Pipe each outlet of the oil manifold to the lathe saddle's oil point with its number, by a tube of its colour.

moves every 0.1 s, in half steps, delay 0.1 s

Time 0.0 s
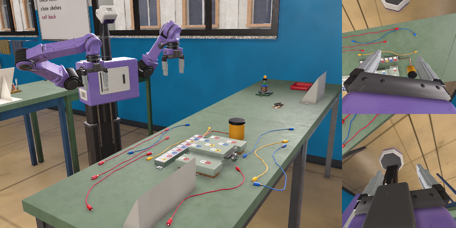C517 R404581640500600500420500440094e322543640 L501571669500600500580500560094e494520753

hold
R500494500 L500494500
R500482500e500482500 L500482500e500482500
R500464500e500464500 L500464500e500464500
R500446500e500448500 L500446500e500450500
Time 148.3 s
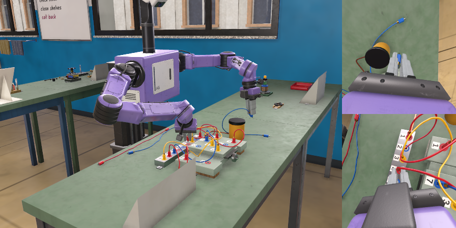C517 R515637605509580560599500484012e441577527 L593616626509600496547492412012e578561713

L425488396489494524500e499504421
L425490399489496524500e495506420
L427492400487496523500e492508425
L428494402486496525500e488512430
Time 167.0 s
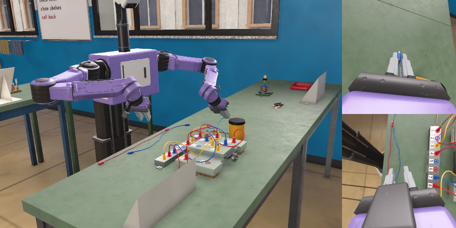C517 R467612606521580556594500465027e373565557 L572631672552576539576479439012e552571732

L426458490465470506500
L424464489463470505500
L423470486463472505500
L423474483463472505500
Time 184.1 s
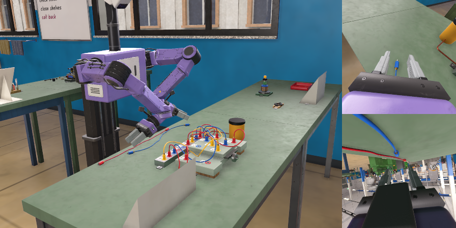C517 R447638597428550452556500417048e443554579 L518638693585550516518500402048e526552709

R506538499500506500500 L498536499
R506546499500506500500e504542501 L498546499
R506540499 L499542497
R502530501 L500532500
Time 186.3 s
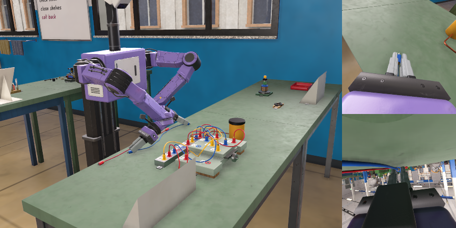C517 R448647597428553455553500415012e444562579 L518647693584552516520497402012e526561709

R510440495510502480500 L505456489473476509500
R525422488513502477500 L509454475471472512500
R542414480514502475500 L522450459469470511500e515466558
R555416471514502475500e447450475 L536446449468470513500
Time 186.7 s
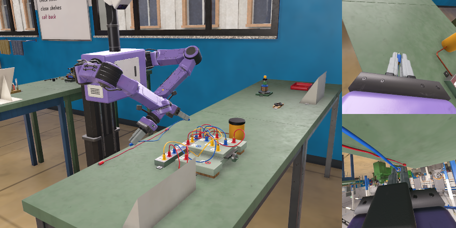C517 R451636596436565460552499415012e436554573 L519639690578560519536483408012e529553716

R566420464514502475500e455464480 L550440442469472511500
R577424459514502475500e462474485 L560434434469472511500
R583426454514502475500 L566430431469472511500
R587428451512500474500 L571428427466470511500
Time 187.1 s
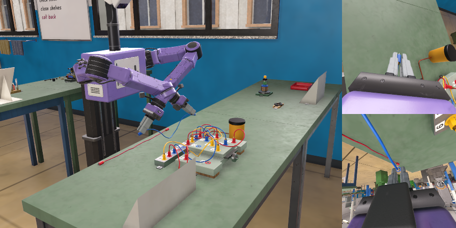C517 R463621590446578467551499414012e427546569 L528628680570569521554469422012e531548727

R589430451512500474500 L573428426466470511500e500486529
R591434452512502474500 L572430423467472510500e498488511
R590440454515502474500 L565434423469472511500e498492496
R588444457513502473500 L557436420469472511500e497492483
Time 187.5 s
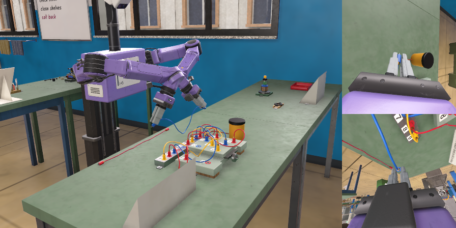C517 R480608581459588475550498413012e424543568 L542615666561577518569459441012e531545732

R584452459513500473500 L542444418468472513500
R578460465512500474500e512514503 L529452419467472510500
R572468470512500474500e513522502 L515462419467472510500
R567476477513502473500e513520502 L499472421467470510500
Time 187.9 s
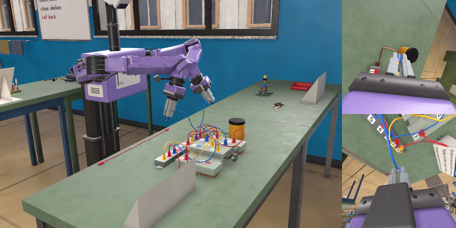C517 R495599574474595483549498413012e426544569 L549605651552584512581455463012e530543728

R561486483513502473500e512520500 L480484420466470511500
R557494489513502473500 L464494419466470511500
R551504495515502474500 L448504418469472511500e487506451
R545510501515502474500 L435512420469472511500e485508450
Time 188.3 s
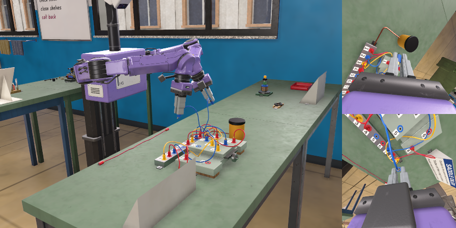C517 R506597571490599492548498412012e428547569 L546602637545589504589456489012e528543719

R538518504513500473500 L423520421468472513500e485514450
R536522507513500473500 L417526422466470511500e482512450
R532528509513502473500 L412532423466472511500e481514449
R531532511514502475500 L411538425466472511500e477516447
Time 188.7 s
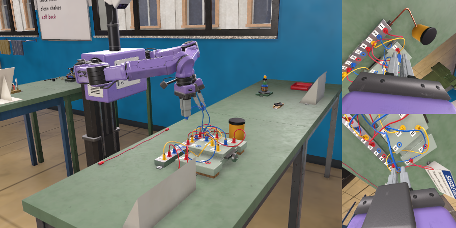C517 R514600572506600501547498412012e427552568 L532606622539592493592463515012e525545709

R529536510515502474500 L413544429468472513500e478524450
R529540510515502474500 L418550432468470513500e477528451
R529542507513502473500 L427554436468470513500e478530457
R528548504513502473500 L438562441468472513500e481536464
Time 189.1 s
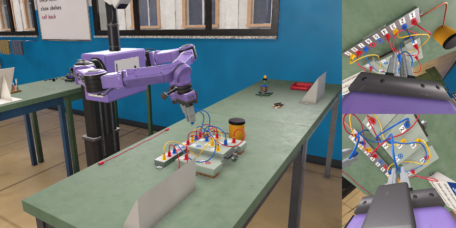C517 R519606574522597510545499411012e424559566 L517614608534592481589475538012e521548700

R526556500515502474500 L456574450466472511500e485546469
R524564499514500475500 L470584459467472510500e490550482
R516568498513500477500 L485582476470474509500e498552492
R507564500510502480500 L495572490476478508500
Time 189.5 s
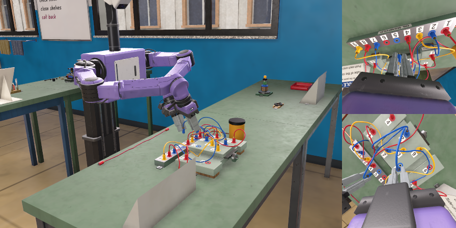C517 R524617574537591518545500411012e420567565 L509627599533589469581490557012e518556693

R501552503507502486500 L500554500481486507500
R499538502504500491500 L501540503488492504500
R499520502 L501522503494496501500
R500510500501500498500
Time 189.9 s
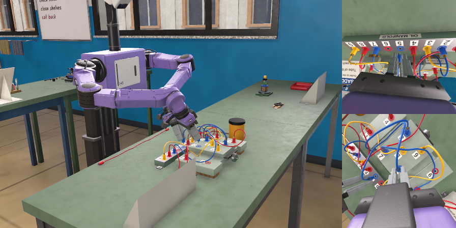C517 R524626574545587522544500410012e416573564 L509637598533587462576500565012e518562694

R500500500
L500498500500500500500
hold
hold
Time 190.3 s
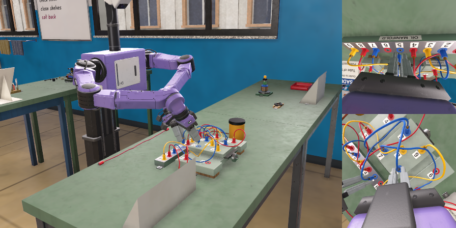C517 R524627574545587522544500410012e416573564 L509638598533587462576500565012e518563694

hold
L502500501
hold
L502498501
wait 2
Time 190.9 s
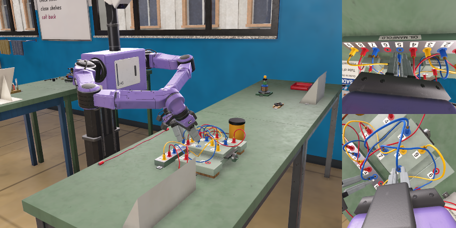C517 R524627574545587522544500410012e416573564 L509637598533587462576500565012e518562694

hold
R500508500 L499508502
R502516501 L499516502500498500500
R502520501 L500520500
R502518501 L500516500
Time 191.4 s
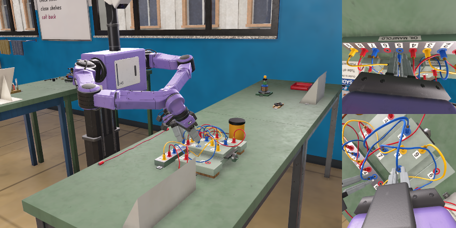C517 R524628574545587522544500410012e416574565 L509639599533587462575500566012e518563694

R500516500e501512503 L500516500
R499516502e498514503 L499516502
R497518501 L500518500
R498520499 L502520501
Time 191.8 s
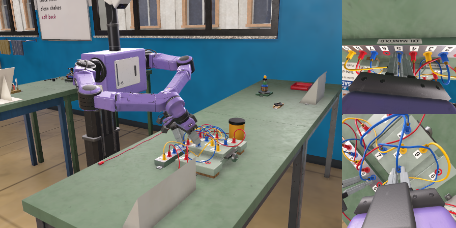C517 R525630574546586522544500410012e416575565 L509641599533586462575500566012e517564693

R499520497
L501518498
Le498514499
hold
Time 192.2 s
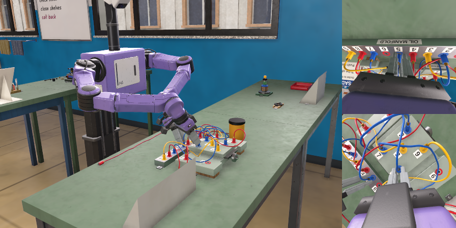C517 R524631574547586522544499410012e416576565 L509641599534586461575500566012e517564693

hold
R502524497 L501520498
R501528496 L501524498
R501530496 L504528498
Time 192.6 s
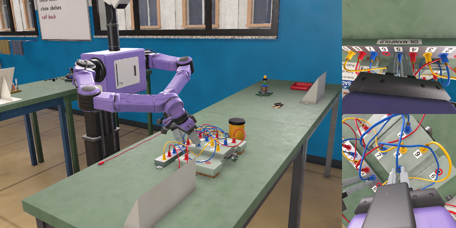C517 R524631574547586522544499410012e416576565 L509641599534586461575500566012e517565693

R501530496 L504530498
R502532494
hold
R502530494
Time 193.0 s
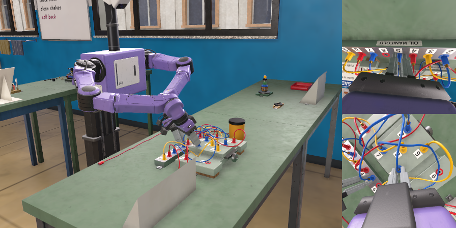C517 R524631574547585522544499410012e416577565 L509642599534585461575500566012e517566693

hold
hold
R499514497 L501510498
R498502499 L500500500
R498498499 L499498502
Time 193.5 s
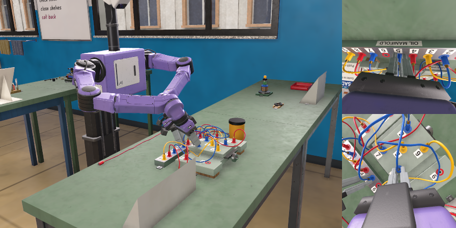C517 R524632574547585522544499410012e416577565 L509643599534585461575500566012e517566693

hold
hold
hold
R498498499500500500515 L499498502500500500515
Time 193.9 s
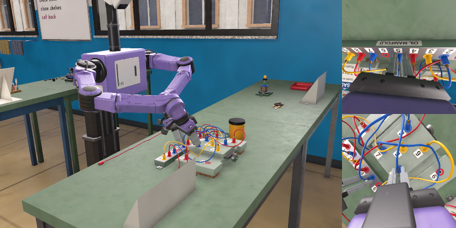C517 R524632574545586522544500410012e416576565 L509643599533587462575500566012e517565693

hold
hold
hold
R497496501 L496496502
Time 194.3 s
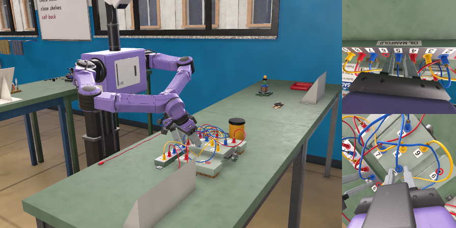C517 R524631574545586522544500410027e416576565 L509642599533587462575500566027e518565693

R492484497 L494484506
R483466494496500502500 L487466516504502501500e507482507
R471444486493498507500 L479444525510506499500e511468512
R465424484488496514500e490478493 L475426531519512500500e508454510
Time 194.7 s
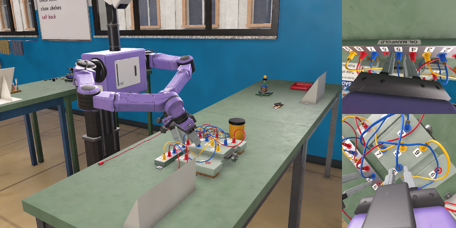C517 R523629573545587522544500410027e415574564 L508640600533587463575500566027e518563694

R463408483482492520500e500450493 L475408531528518501500e501442503
R459412485479492525500e506442494 L477410535537522502500e496442499
R451426487477490528500e503440495 L479424539538522504500e492450497
R438452493476490530500e495458497 L479448546538522504500e492462497
